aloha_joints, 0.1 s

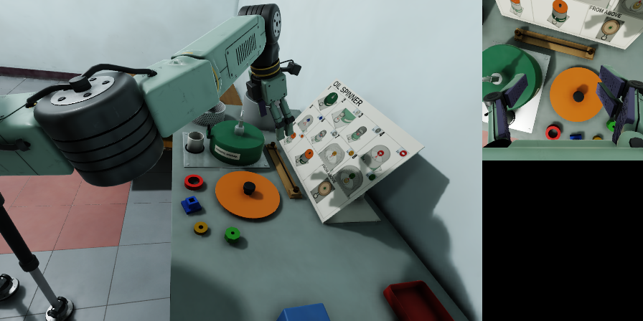R joints 11 107 -81 82 -90 83 41, 779 355 203, 34 22 -91, 54 -84 0, 100. Torso joints 581. Base. Camera 713 -245 505, 1 80 -59, 98 12 17
[0.184, 1.867, -1.410, 1.435, -1.568, 1.449, 0.723, 0.83, 0.581, 0.000, 0.000, 0.000]

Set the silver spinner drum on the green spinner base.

[0.181, 1.867, -1.411, 1.434, -1.568, 1.450, 0.724, 0.83, 0.581, 0.001, 0.013, 0.000]
